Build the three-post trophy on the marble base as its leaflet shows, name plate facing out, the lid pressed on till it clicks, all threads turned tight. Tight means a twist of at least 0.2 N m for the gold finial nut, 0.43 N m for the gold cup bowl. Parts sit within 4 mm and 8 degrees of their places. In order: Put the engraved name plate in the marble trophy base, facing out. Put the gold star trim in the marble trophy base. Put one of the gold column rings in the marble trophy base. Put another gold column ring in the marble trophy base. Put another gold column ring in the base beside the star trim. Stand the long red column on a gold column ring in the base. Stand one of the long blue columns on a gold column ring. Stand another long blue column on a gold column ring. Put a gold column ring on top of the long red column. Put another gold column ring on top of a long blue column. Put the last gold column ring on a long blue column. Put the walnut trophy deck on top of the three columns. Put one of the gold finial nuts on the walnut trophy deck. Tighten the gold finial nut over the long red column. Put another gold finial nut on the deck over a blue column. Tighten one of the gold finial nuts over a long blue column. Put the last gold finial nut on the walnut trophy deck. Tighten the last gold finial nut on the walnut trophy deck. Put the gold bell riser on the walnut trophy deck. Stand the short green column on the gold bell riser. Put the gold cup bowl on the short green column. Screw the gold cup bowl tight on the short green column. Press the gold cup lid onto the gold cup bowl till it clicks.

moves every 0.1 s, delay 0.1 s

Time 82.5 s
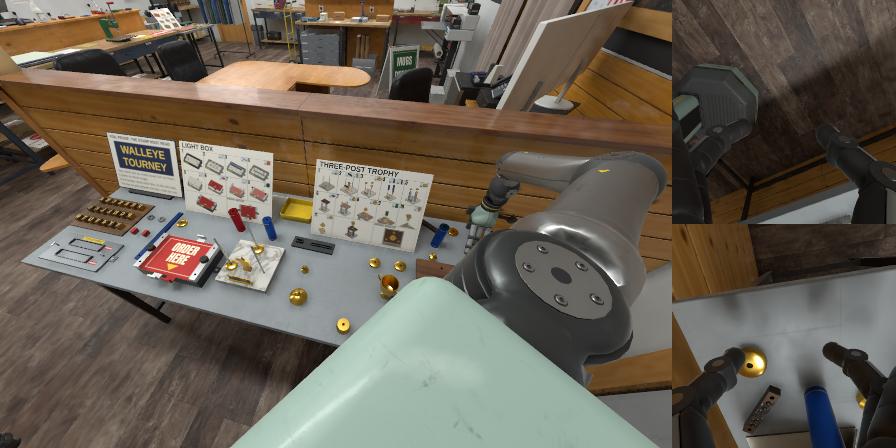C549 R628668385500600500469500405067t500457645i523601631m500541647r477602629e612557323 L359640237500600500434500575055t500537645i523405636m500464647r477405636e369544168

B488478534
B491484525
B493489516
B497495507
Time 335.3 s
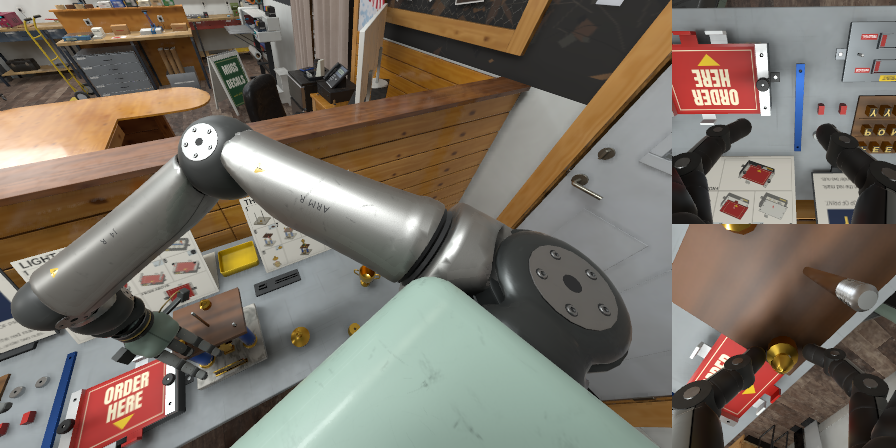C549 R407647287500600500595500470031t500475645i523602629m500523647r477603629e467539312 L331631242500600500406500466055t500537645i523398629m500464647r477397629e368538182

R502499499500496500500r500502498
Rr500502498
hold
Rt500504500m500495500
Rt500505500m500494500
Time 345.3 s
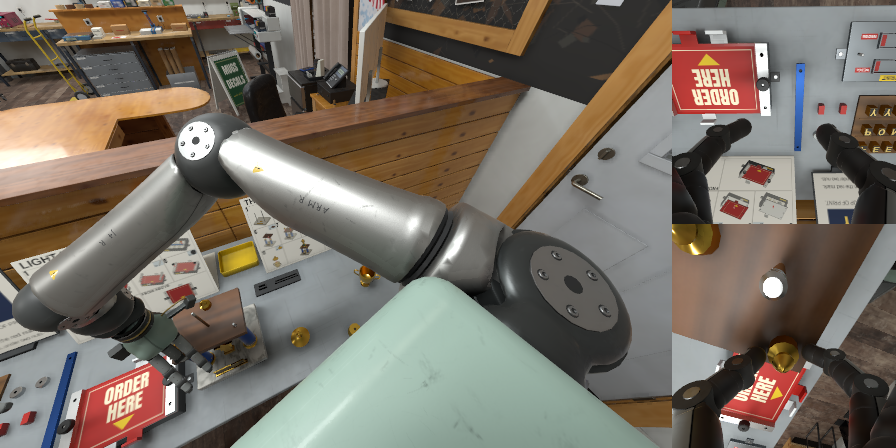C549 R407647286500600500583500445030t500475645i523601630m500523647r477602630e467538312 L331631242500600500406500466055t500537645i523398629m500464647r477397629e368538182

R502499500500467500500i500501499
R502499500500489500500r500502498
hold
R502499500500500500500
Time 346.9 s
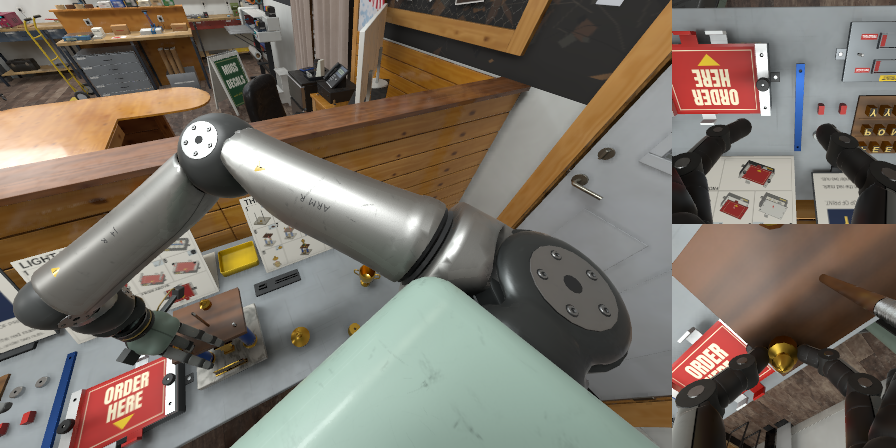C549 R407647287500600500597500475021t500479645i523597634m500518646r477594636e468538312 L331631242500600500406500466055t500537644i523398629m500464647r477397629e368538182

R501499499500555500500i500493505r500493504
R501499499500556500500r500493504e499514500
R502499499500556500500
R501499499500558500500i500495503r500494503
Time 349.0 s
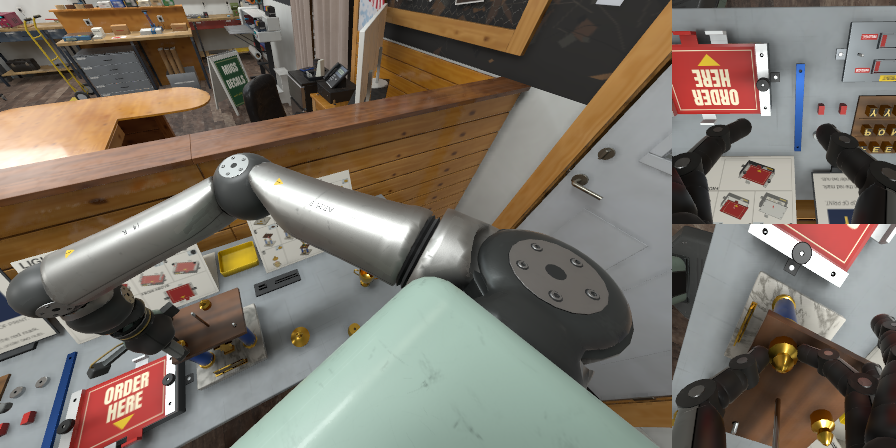C549 R406647287500600500416500554021t500479645i523578645m500518646r477577645e469554317 L331631242500600500406500466055t500537645i523398629m500464647r477397629e368538182

R501499499500472500500
R501499499500454500500t500499500
R502499500501446501500m500501500e497483494
R502499501500446501500t500498500m500503500
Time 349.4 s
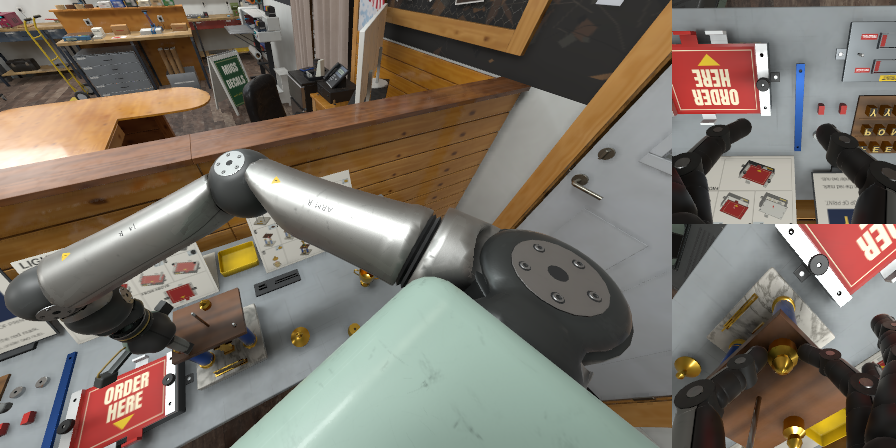C549 R406647286500600500400500505025t500476646i523578645m500519646r477577645e468549316 L331631242500600500406500466055t500537644i523398629m500464647r477397629e368538182

R502499500500446500500t500498499
R502499499500445500500t500498499
R502499499500445501500e496482489
R502499500500445501500t500499500i500511494m500501500r500511494e498489494
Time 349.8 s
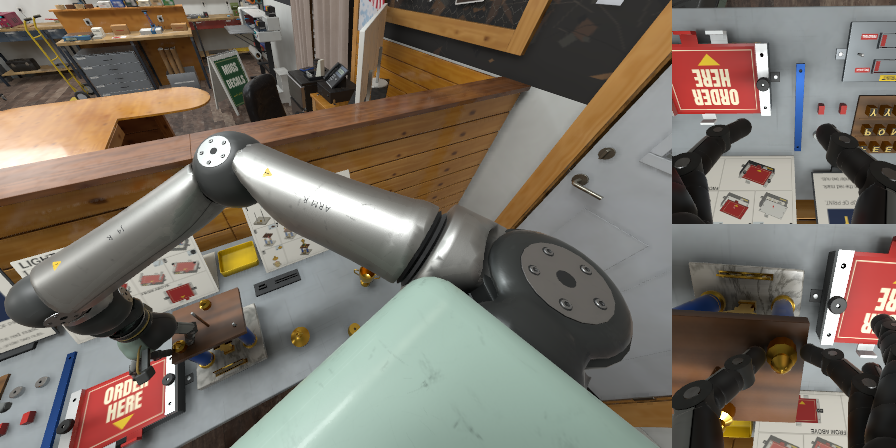C549 R406647286500600500422500438029t500475645i523578645m500522647r477577645e467544314 L331631242500600500406500466055t500537644i523398629m500464647r477397629e368538182

R503499500500446501500t500501500i500514492r500515492e499499498
R503499500500446500500t500501500i500517490m500501500r500517491e499500498
R502499501500446500500i500514491r500514491e499500498
R502499500500445501500i500511492r500510492e499503499
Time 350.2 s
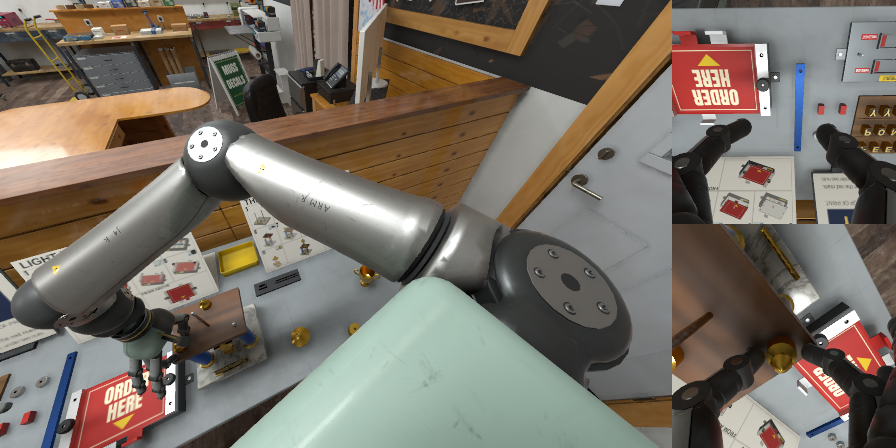C549 R407647286500600500493500400030t500475645i523590638m500523647r477591638e467540313 L331631242500600500406500466055t500537645i523398629m500464647r477397629e368538182

R503499499500445501500r500506494e499503499
R503499500501445501500i500504497r500504496e498499496
R502499501501446501500r500503498e499500498
R502499500500445500500i500501499e499504499
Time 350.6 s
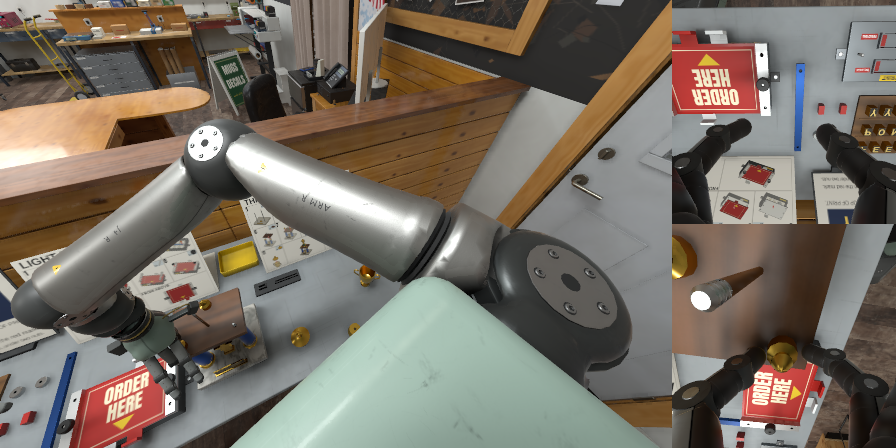C549 R407647286499600500577501436030t500475645i523602630m500523647r477601630e468540313 L331631242500600500406500466055t500537644i523398629m500464647r477397629e368538182

R502499500500446500500e499503499
R502499500500449501500e498501497
R502499501500466501500i500503497
R502499500500487500500
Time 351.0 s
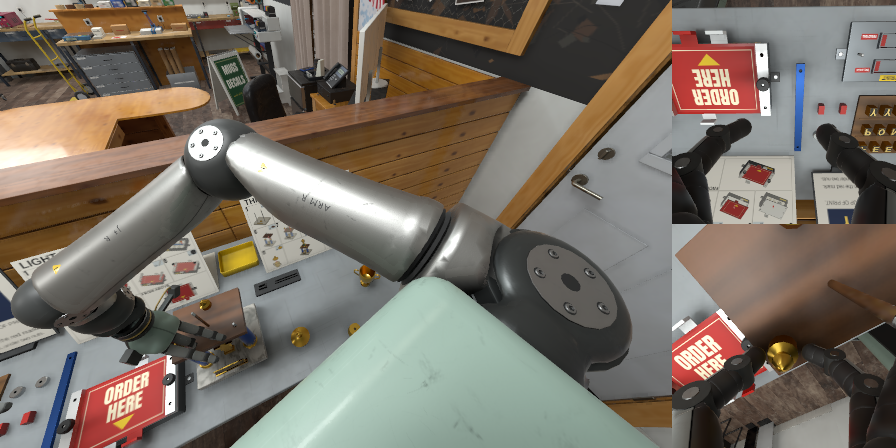C549 R407647287500600500600500508030t500475645i523599632m500523647r477603629e468540313 L331631242500600500406500466055t500537644i523398629m500464647r477397629e368538182

Ri500504496
hold
Rt500501500i500503498m500499500
Rt500504500m500495500
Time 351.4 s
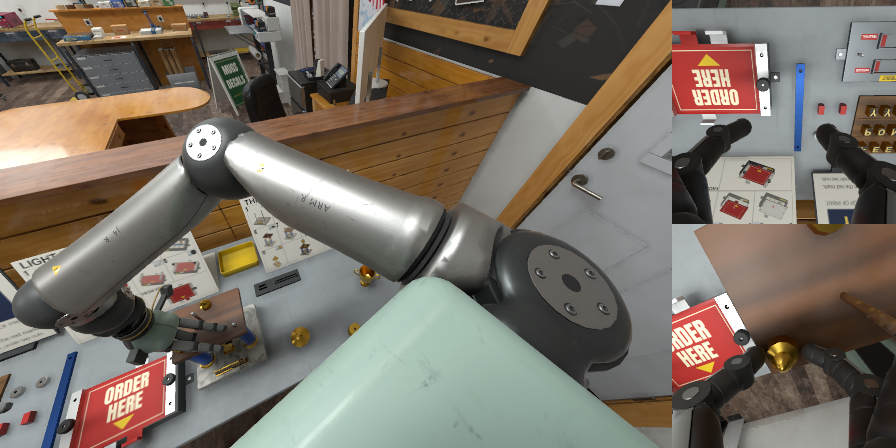C549 R407647287500600500599500513030t500475645i523600632m500523647r477602629e468540313 L331631242500600500406500466055t500537644i523398629m500464647r477397629e368538182

R502500500500502500500
R502500500500503500500t500504500m500495500
Rt500499500m500495500
R502499500500502501500t500504499m500493498
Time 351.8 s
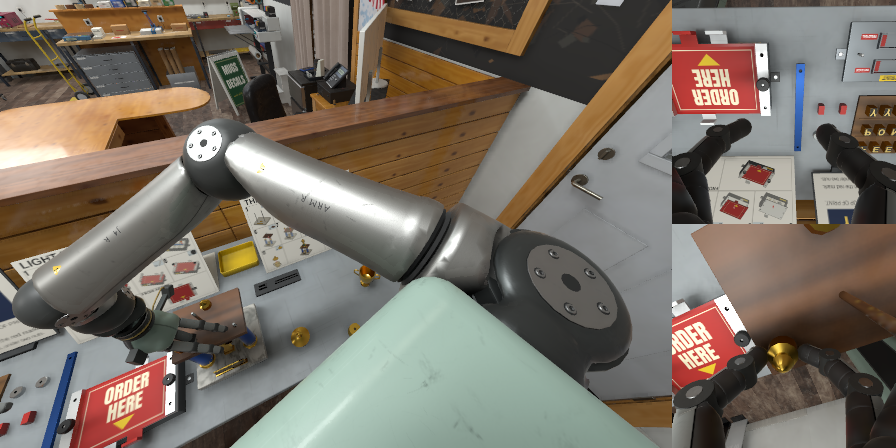C549 R407647287500600500599500510024t500478645i523602629m500519647r477602629e468540313 L331631242500600500406500466055t500537644i523398629m500464647r477397629e368538182

R502499500500503501500t500516494i500496504m500475489r500498502
R501499500500503500500t500528487i500494505m500462477r500495505
R501499500500506500500t500531484i500494505m500457472r500492506
R501499499500524500500t500531484i500494505m500457472r500493506
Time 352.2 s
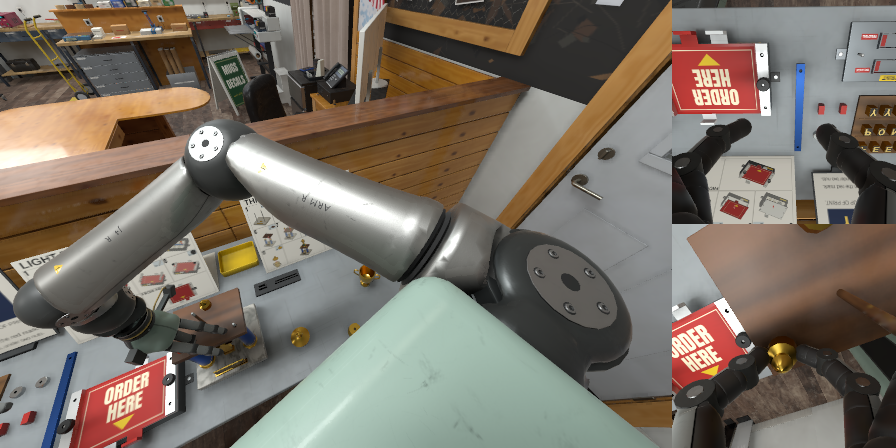C549 R407647287500600500600500504019t500480644i523598633m500517646r477597634e468541313 L331631242500600500406500466055t500537645i523398629m500464647r477397629e368538182

R501498499500543500500i500494505r500494505
R502498499500548500500i500493505r500493505
R502498499500544500500
R501498499500542500500
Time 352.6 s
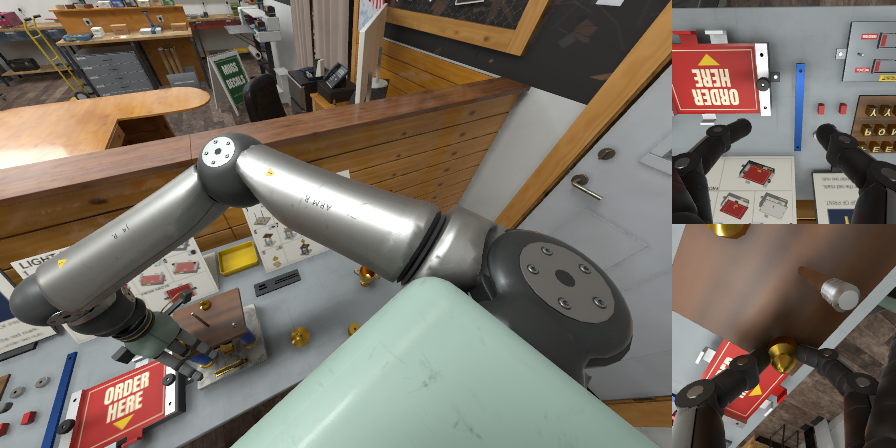C549 R407647286500600500586500448019t500480644i523591638m500517646r477590639e468546315 L331631242500600500406500466055t500537645i523398629m500464647r477397629e368538182

R501498499500541500500i500496503r500501499
R502498499500535500500t500530485i500495503e499505499
R502498499500530500500e498497498
R501498499500528500500i500499500
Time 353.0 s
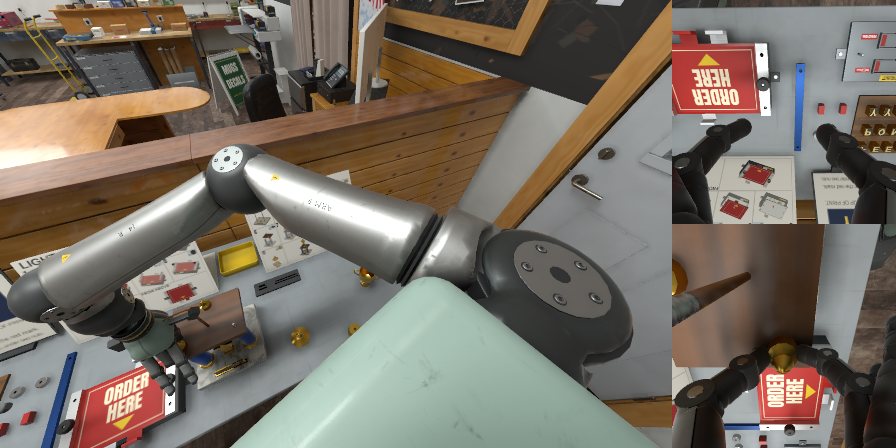C549 R407647286500600500544500410019t500480644i523586642m500517646r477584643e469550316 L331631242500600500406500466055t500537644i523398629m500464647r477397629e368538181

R501498499500528500500i500499500e498500497
R501498499500527500500i500498501e497497498
R501498499500527500500i500496502
R501498499500527500500e498503499
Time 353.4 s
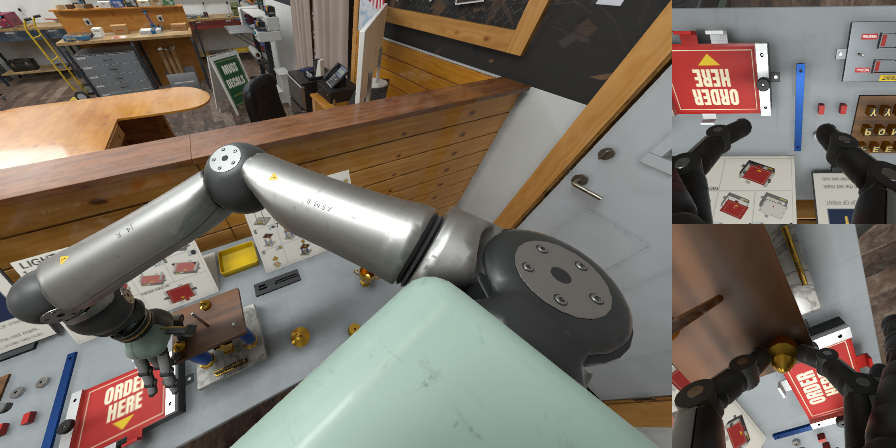C549 R407648286500600500498500400019t500480644i523583643m500517646r477584643e468550316 L331631242500600500406500466055t500537644i523398629m500464647r477397629e368538182

R501498499500527500500e498498497
R501498499500527500500i500497501
R501498499500528500500e498502499
R501498499500528500500e498500498
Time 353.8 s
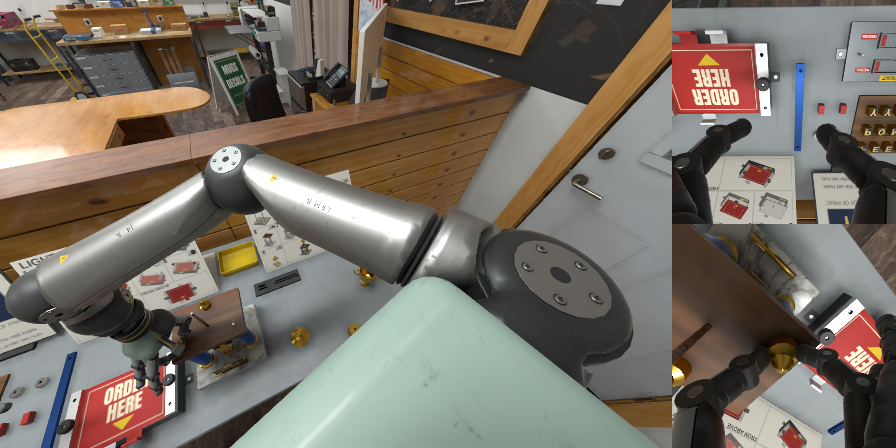C549 R407647286500600500458500409019t500480644i523579644m500517646r477584643e468550316 L331631242500600500406500466055t500537644i523398629m500464647r477397629e368538181

R501498499500528500500i500498501e498498497
R501498499500528500500
R501498499500527500500e498497497
R501498499500520500500
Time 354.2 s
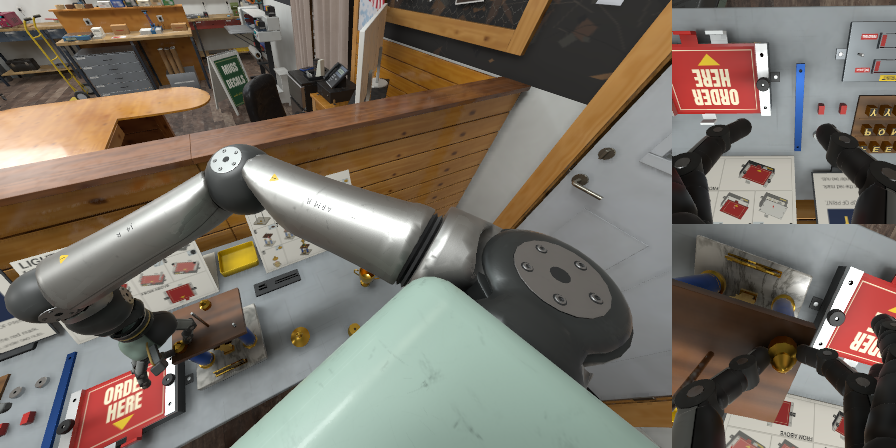C549 R406647286500600500425500434019t500480644i523578645m500517646r477584643e468549316 L331631242500600500406500466055t500537644i523398629m500464647r477397629e368538181

R501498499500513500500
R502498499500510500500
R502498499500510500500
R501498499500510500500
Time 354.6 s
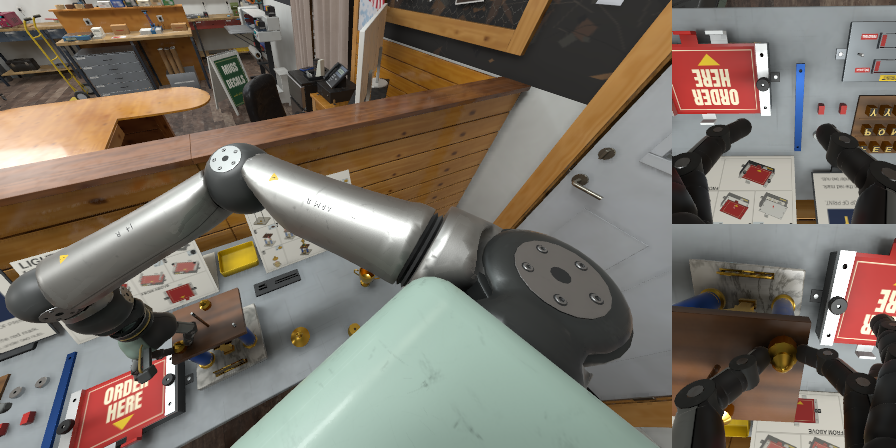C549 R406647286500600500416500446019t500480644i523578645m500517646r477584643e468550316 L331631242500600500406500466055t500537644i523398629m500464647r477397629e368538181

R501498499500510500500
R502499499500499500500
hold
hold
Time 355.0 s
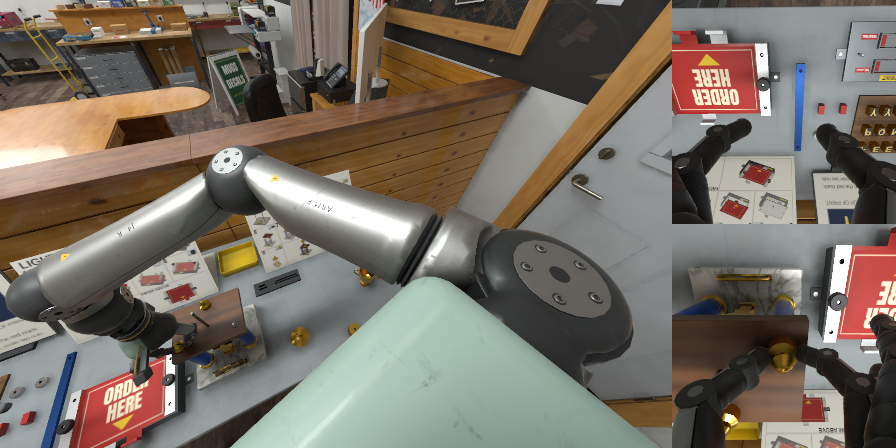C549 R406647286500600500413500450019t500480644i523578645m500517646r477584643e468551316 L331631242500600500406500466055t500537644i523398629m500464647r477397629e368538181

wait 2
Rt500525489m500464479r500504497
Rt500510497m500485494r500502499
Rt500499500m500500501r500501500
Rm500501500
hold
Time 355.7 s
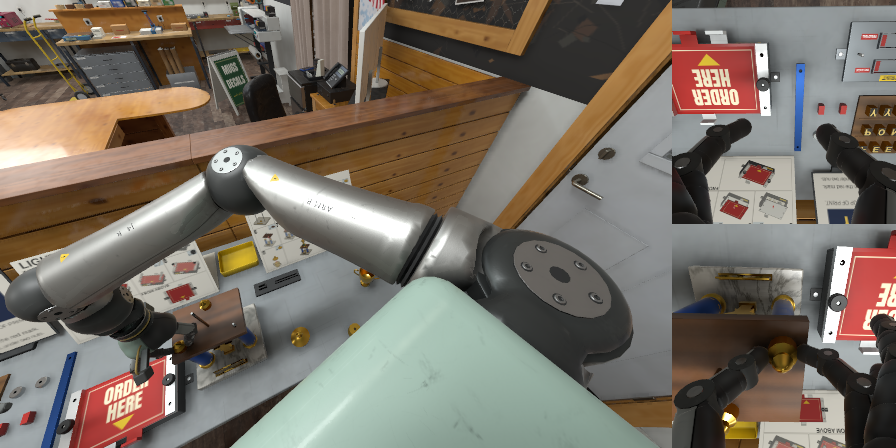C549 R406647286500600500414500450023t500477645i523578645m500518647r477584643e468550316 L331631242500600500406500466055t500537645i523398629m500464647r477397629e368538182

Rt500500499m500500499
Rt500498500i500505498m500503500r500503498
Rt500493500i500510495m500509500r500507495
Rt500488500i500514492m500512500r500511493
Rt500487500i500514492m500512500r500513491
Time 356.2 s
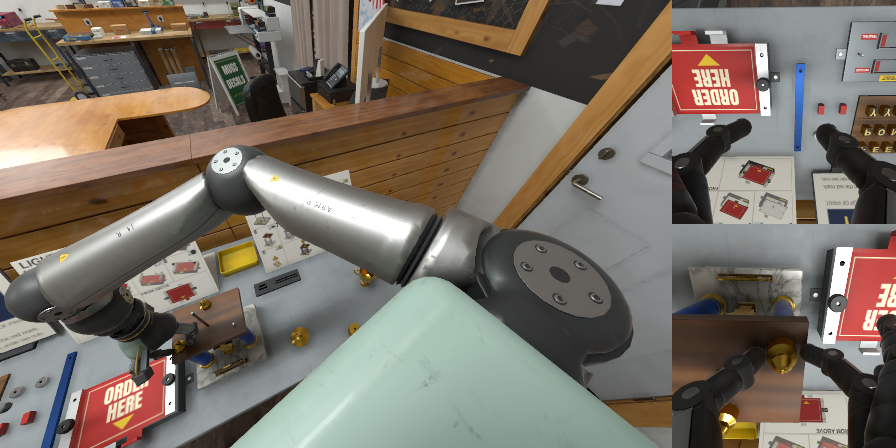C549 R406647286500600500413500450036t500472645i523586641m500526647r477590639e468551316 L331631242500600500406500466055t500537645i523398629m500464647r477397629e368538182

Rt500492500i500513491r500511492
Rt500497500i500511492r500507494
Ri500508494m500502500r500504496
hold
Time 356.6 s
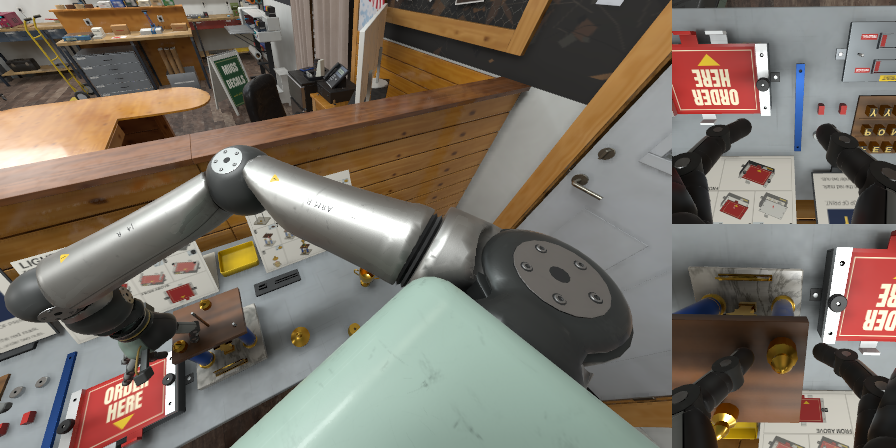C549 R406647286500600500413500450050t500465644i523599632m500533647r477600632e468551316 L331631242500600500406500466055t500537645i523398629m500464647r477397629e368538182

Ri500502498r500502498
Ri500502498
R502497500
R502486500e499485497
R502472501e500474497
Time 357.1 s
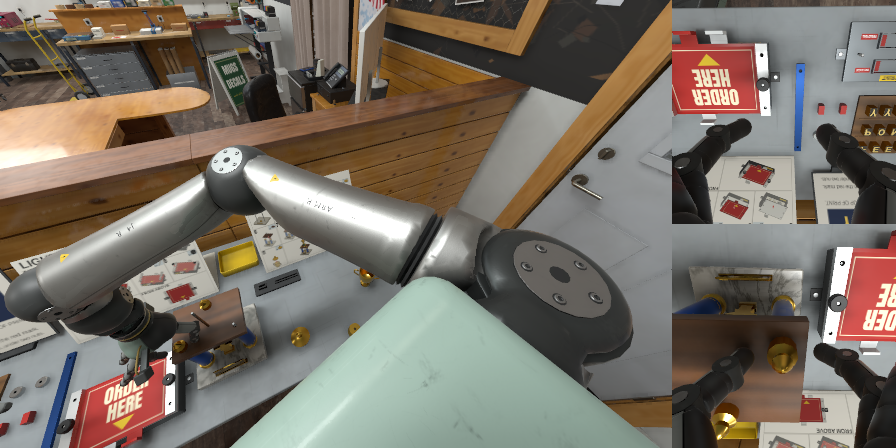C549 R407646286500600500413500450051t500465644i523601631m500533647r477602629e469548316 L331631242500600500406500466055t500537644i523398629m500464647r477397629e368538182

R503460501e503465498
R506451503e507460500
R512450507e513458505
R520456512e518462510
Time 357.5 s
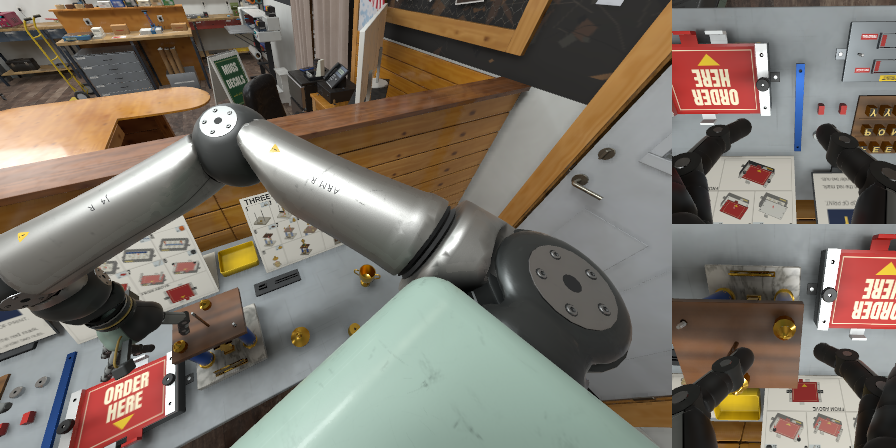C549 R408628288499600500413500450051t500465644i523601631m500533647r477602629e473530318 L331631242500600500406500466055t500537645i523398629m500464647r477397629e368538182

R529465520e524469518
R536477526e530472522
R544491532e535480528
R551501537500499500500e541491535
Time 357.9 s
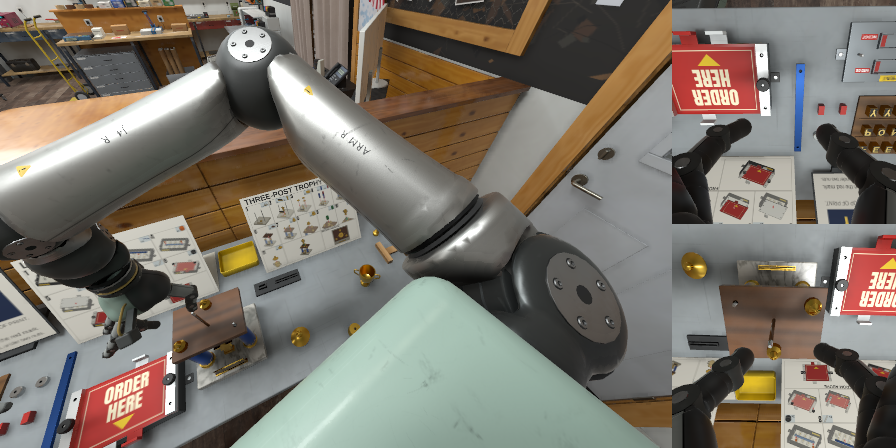C549 R418615295499600500413499450051t500465644i523601631m500533647r477602629e482520325 L331631242500600500406500466055t500537645i523398629m500464647r477397629e368538182

R553510539500494500500e543500536
R552515539500487499500e542504532
R550519538500479499500e542510530
R549522538500473500500
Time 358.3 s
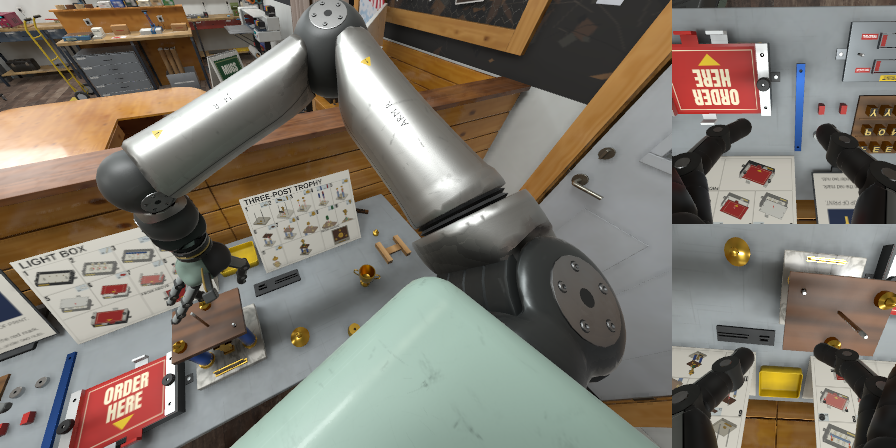C549 R440619311499600500419499441051t500465644i523601631m500533647r477602629e502518341 L331631242500600500406500466055t500537645i523398629m500464647r477397629e368538181

R549524539500470500500
R550525540501467500500
R549526539501464500500e542508514
R547526539500462500500e543514513
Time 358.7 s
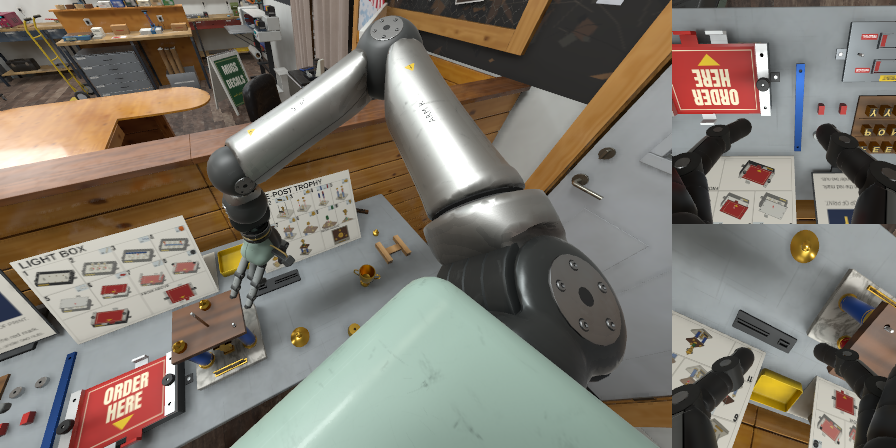C549 R462630328499600500453500412051t500465644i523601631m500533647r477602629e523523351 L331631242501600500406501466055t500537645i523398629m500464647r477397629e368538181

R546526539500461500500e547529514
R547527540501460500500e549532511
R547527540501460500500
R547527541501458500500
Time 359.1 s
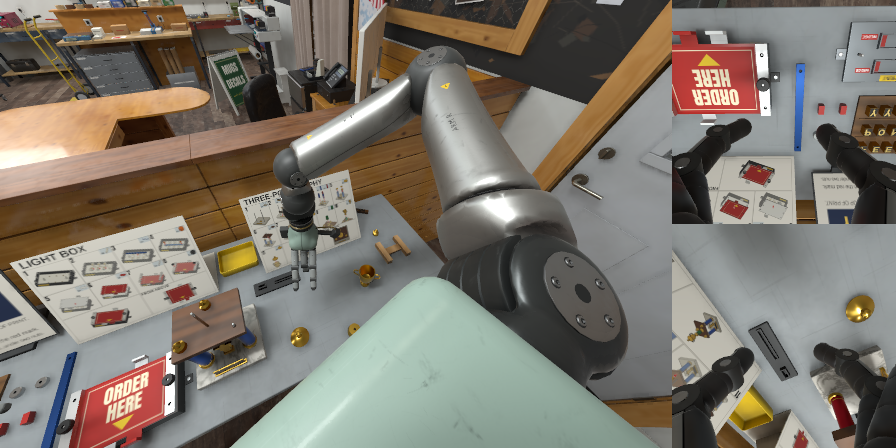C549 R484643348500600500518500402051t500465644i523601631m500533647r477602629e550535357 L331631242500600500406500466055t500537644i523398629m500464647r477397629e367538181

R544526539501459500500
R543525538501460500500
R542525539501460500500e531520496
R543525540500460500500e533530495
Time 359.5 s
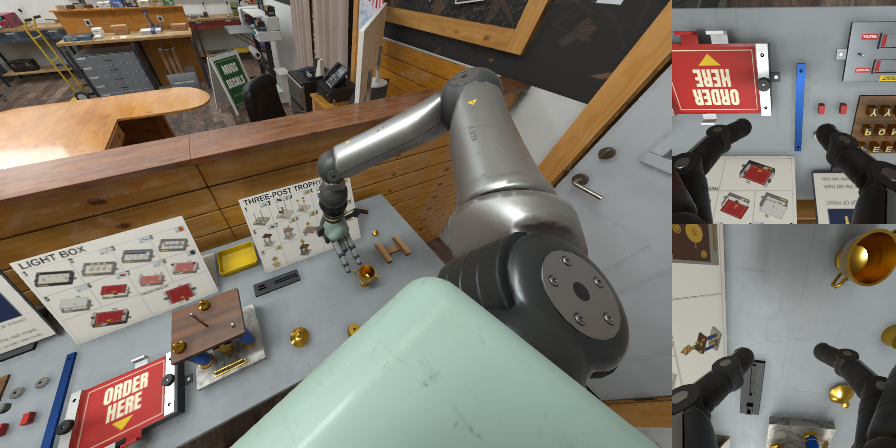C549 R503655365500600500572500430051t500465644i523601631m500533647r477602629e564541356 L331631242500600500406500466055t500537644i523398629m500464647r477397629e367538181

R543525540500461500500e530532494
R544525542501462500500e522528494 Le499501503
R544525543501463500500e515525495 Le499500503
R543523543500465501500e505516497
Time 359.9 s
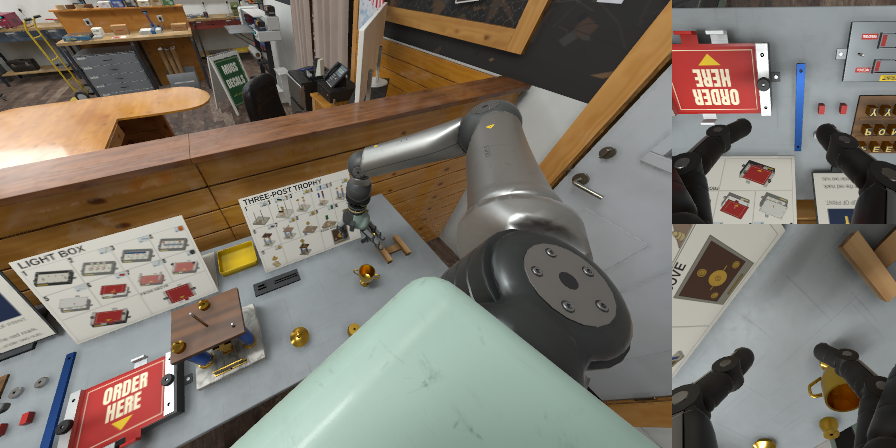C549 R522667384500600500598500481051t500465644i523601631m500533647r477602629e575554352 L331630242500600500406500466055t500537644i523398629m500464647r477397629e367538181

R542522543500468501500e495513502
R541520544501470500500e487510504
R534516537502476500500
R524511528501483500500
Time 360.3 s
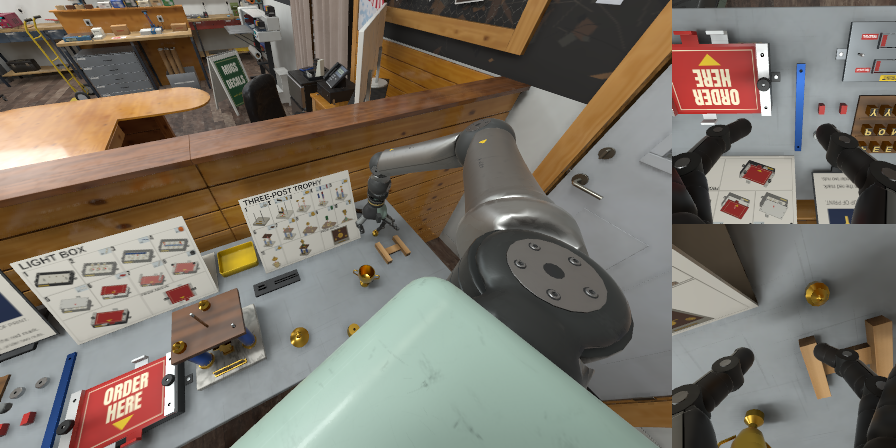C549 R541677403500600499596500527051t500465644i523601631m500533647r477602629e572559354 L331631242500600500406500466055t500537644i523398629m500464647r477397629e367538181

R513505515501491500500
hold
R501498499
hold
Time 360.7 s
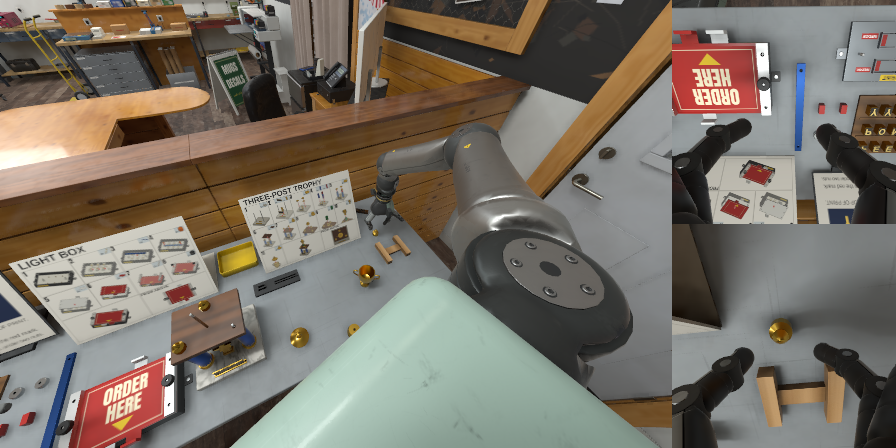C549 R546679408500600500592500538051t500465644i523601631m500533647r477602629e570560354 L331631242500600500406500466055t500537644i523398629m500464647r477397629e367538181

R500499499
hold
hold
R499500499
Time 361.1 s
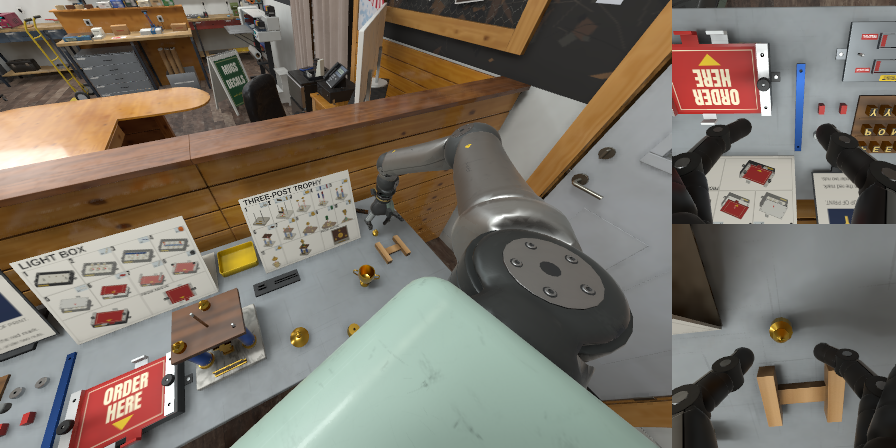C549 R546679409500600500592500538051t500465644i523601631m500533647r477602629e570560354 L331631242500600500406500466055t500537644i523398629m500464647r477397629e367538181

hold
R499499498
hold
hold
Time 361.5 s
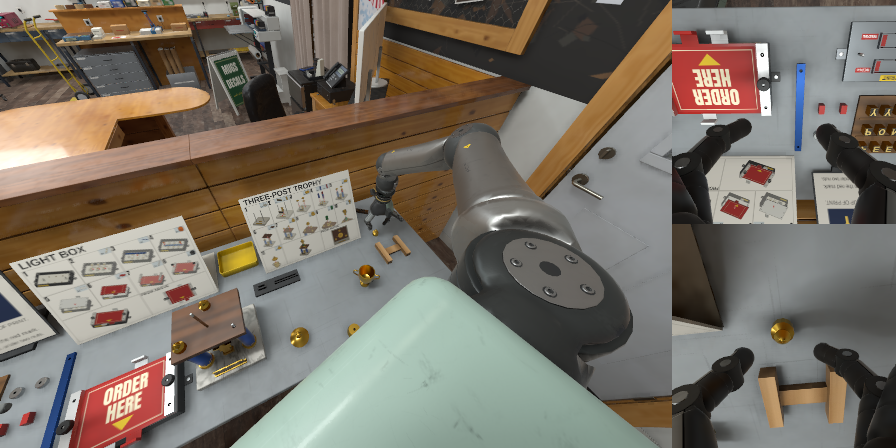C549 R545679408500600500592500538051t500465644i523601631m500533647r477602629e569560354 L331631242500600500406500466055t500537645i523398629m500464647r477397629e367538181

Rt500502500i500502498m500498500
Rt500505500m500495500
hold
Rt500504500m500495500
Rt500503500i500502498m500494499
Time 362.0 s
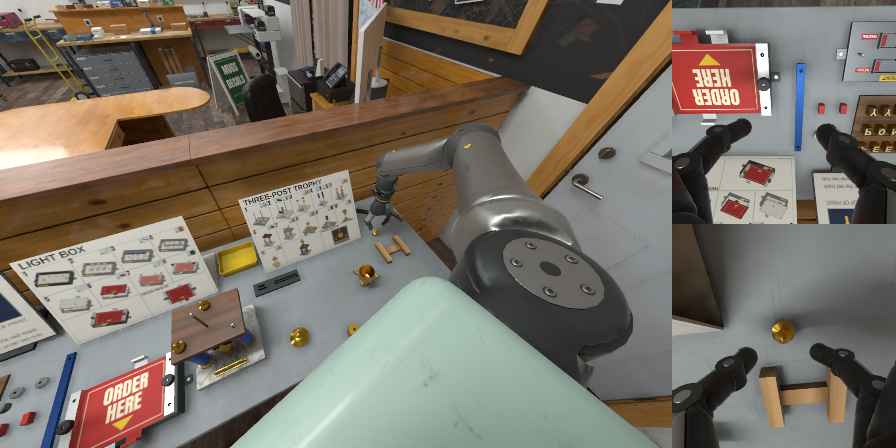C549 R545679408500600500592500538044t500468645i523600631m500529647r477602629e569560354 L331631242500600500406500466055t500537644i523398629m500464647r477397629e367538181

Rt500512498i500499500m500482495r500496504
Rt500500501i500503498m500499500r500501500
Rt500500501m500504501
Rt500497501i500504496
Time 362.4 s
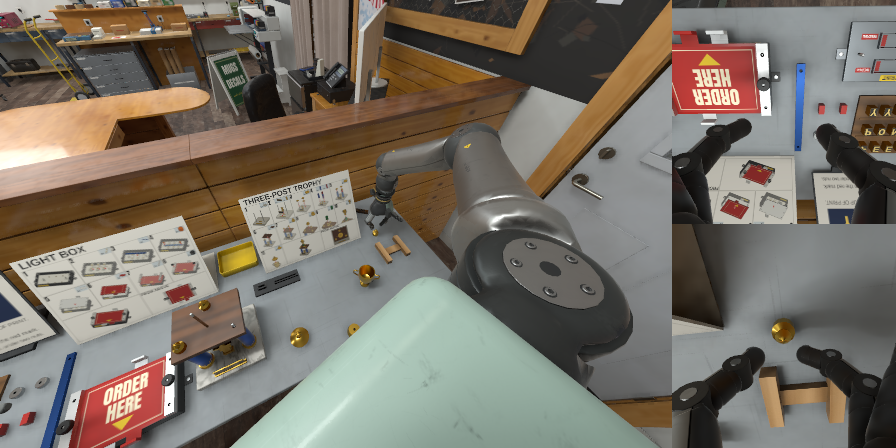C549 R545679408500600500592500538032t500473645i523599632m500523646r477602630e569560354 L331631242500600500406500466055t500537645i523398629m500464647r477397629e367538181

Ri500504496
Rt500499500
Rr500502498
hold
R501499499
R501498499
hold
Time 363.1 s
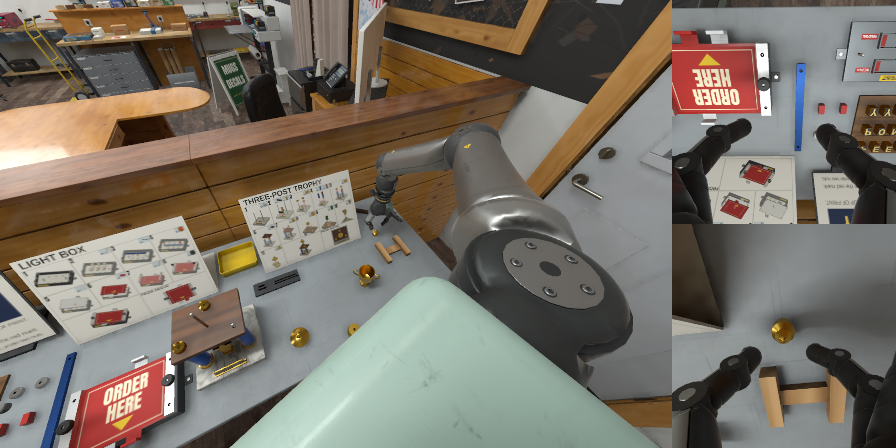C549 R545679408500600500592500538038t500471645i523599632m500527646r477601631e570560354 L331631242500600500406500466055t500537644i523398629m500464647r477397629e367538181

R501499499
hold
Rt500501500i500504497r500502498
R500506498t500504500m500497500
R500518498500499500500t500505500m500496500
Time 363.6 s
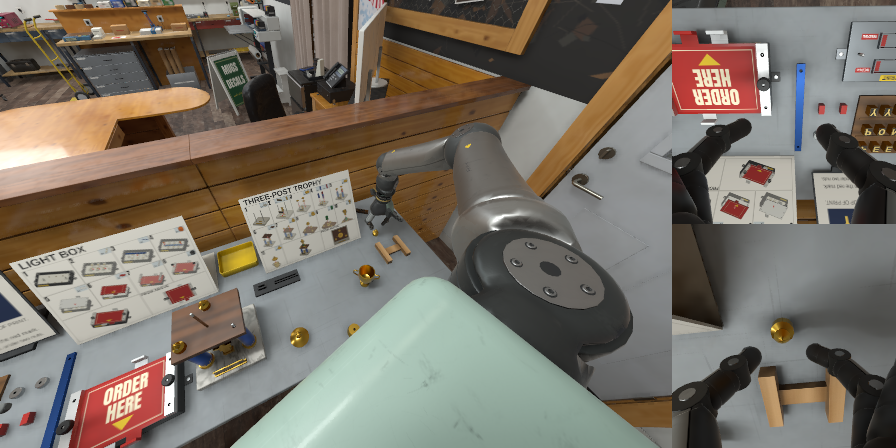C549 R545679409500600500592500538038t500471645i523601631m500527646r477601631e570560354 L331631242500600500406500466055t500537644i523398629m500464647r477397629e367538181

R501525498t500505500m500496500
R501526498t500505500m500496500
R500519498t500505500m500496500
Rt500505500m500496500
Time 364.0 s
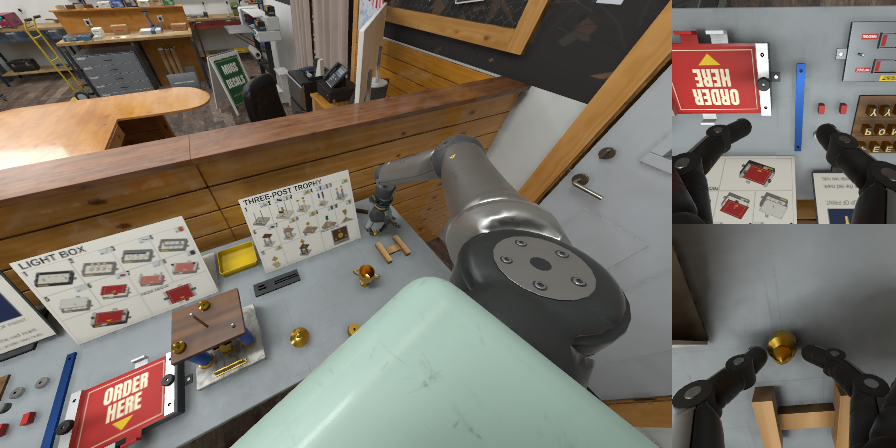C549 R545690408500600500592500539028t500477645i523603629m500522646r477600631e565566355 L331631242500600500406500466055t500537644i523398629m500464647r477397629e367538181

Rt500505500m500496500
R501499499t500501500m500499500
Rt500505498i500498502m500493498r500501499
Rt500508496i500494505m500486495r500498502
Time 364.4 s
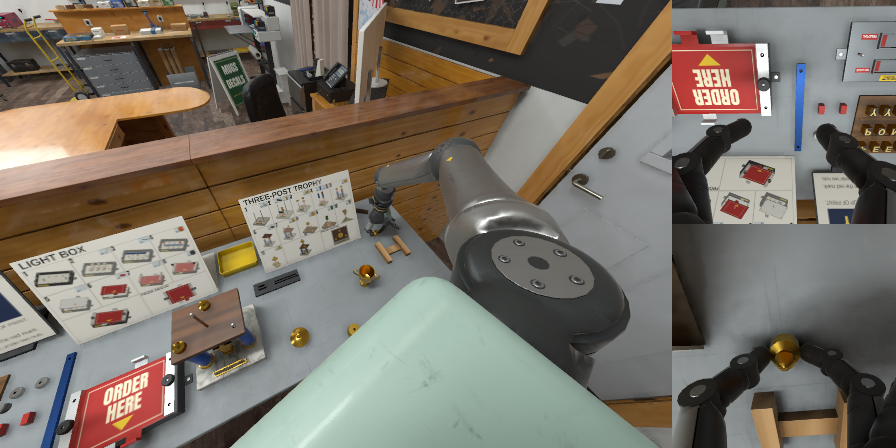C549 R545691408500600500592500539024t500479645i523603629m500521647r477600631e564568355 L331631242500600500406500466055t500537644i523398629m500464647r477397629e367538181

Rt500511496m500483494r500494505
Rt500510496i500494505m500484494r500493506
Rt500510497i500494505m500484494r500493505
Ri500494505r500494504
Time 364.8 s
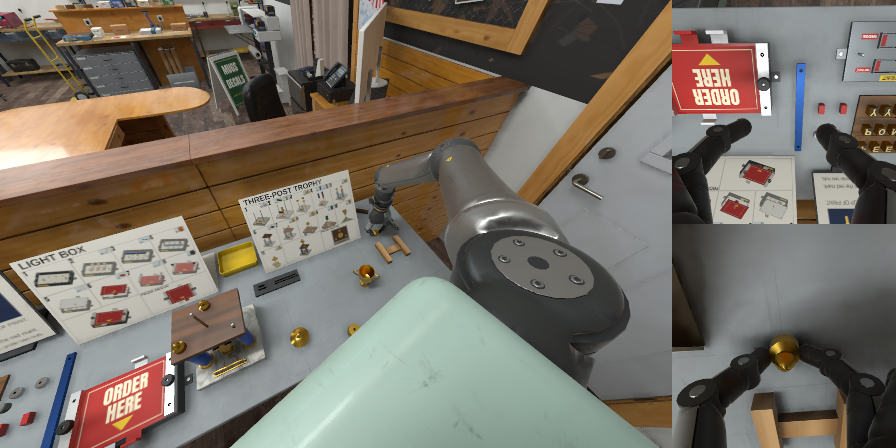C549 R545691408500600500592500539021t500481644i523596635m500519646r477593637e564568355 L331631242500600500406500466055t500537644i523398629m500464647r477397629e367538181

Ri500493505r500496503
R501494499r500494503
R501486499
R497481494500499500500i500497501r500497502
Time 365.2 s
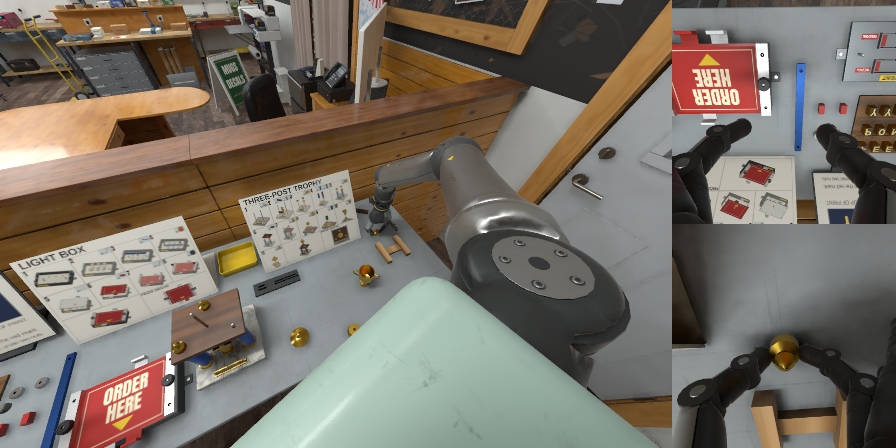C549 R545689408500600500592500539021t500481645i523589640m500519646r477586641e566566354 L331631242500600500406500466055t500537645i523398629m500464647r477397629e367538181

R492481485500496500500i500497502r500495503
R484478473500492500500i500496502
R474472460500488500500i500495503m500484494r500498501
R467470453499484500500i500497501r500499500
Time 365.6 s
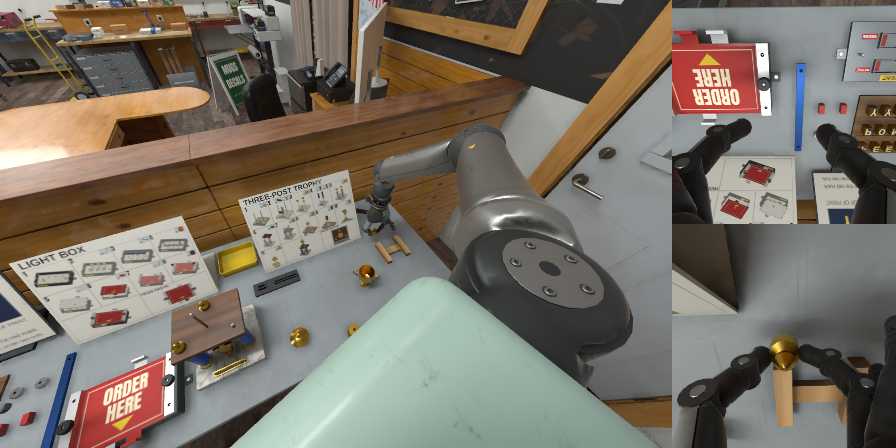C549 R540681400500600500588500547021t500481645i523585642m500519646r477582644e571560353 L331631242500600500406500466055t500537645i523398629m500464647r477397629e367538181

R463470450499481500500i500497501e511489496
R461472451499480500500
R459473451499479500500i500496502r500497501
R458475452499479500500
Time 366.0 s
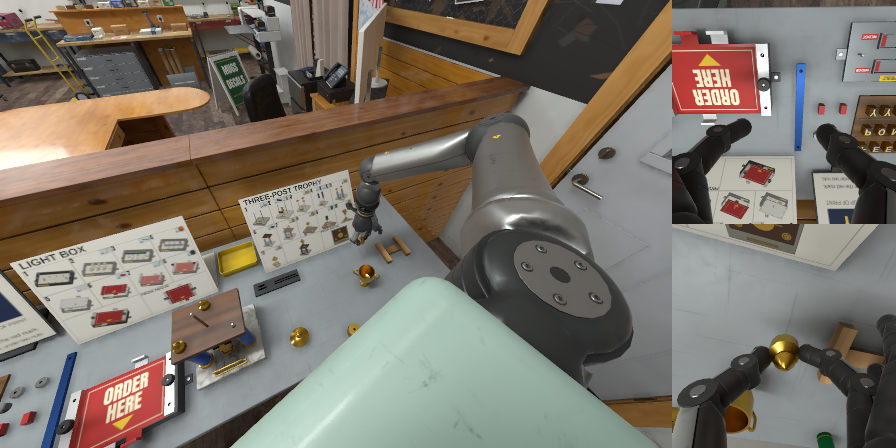C549 R523668379500600500571500570021t500481645i523582643m500519646r477582644e578554352 L331631242500600500406500466055t500537644i523398629m500464647r477397629e367538181

R458477452499478500500
R456477452499477500500i500498501r500498501e469489511
R455478452499476500500e461487512
R453479452500476500500e452490511
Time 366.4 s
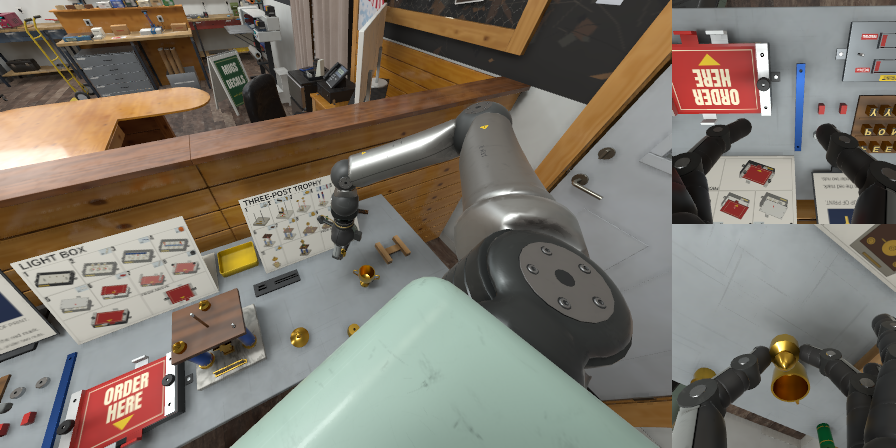C549 R504658358500600500543500590021t500481645i523579645m500519646r477579645e569551355 L331631242500600500406500466055t500537644i523398629m500464647r477397629e367539181

R453481452499476500500e447489509
R454482455499477500500
R452482455499477501500e440486501
R452484454499477501500e435486495
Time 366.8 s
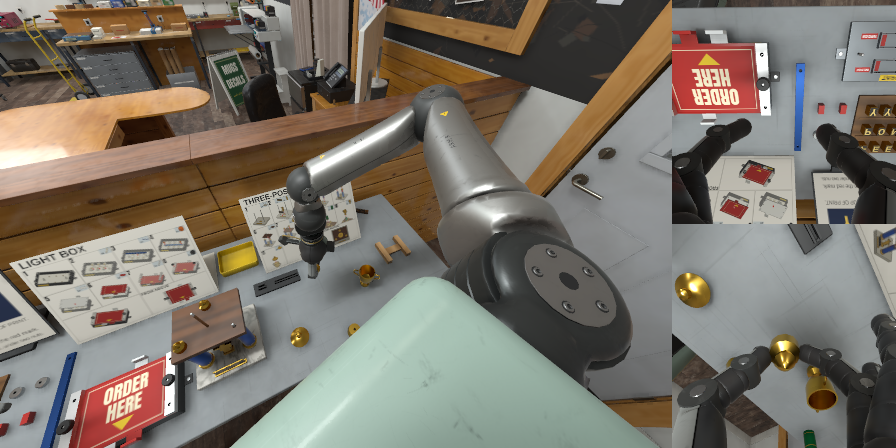C549 R483649338500600500508500600021t500481645i523578645m500519646r477578645e547545359 L331631242500600500406500466055t500537644i523398629m500464647r477397629e367538181

R452484456500478500500e436488491
R450485456500479500500e435491485
R450487456499480500500e438492480
R449487457499482501500
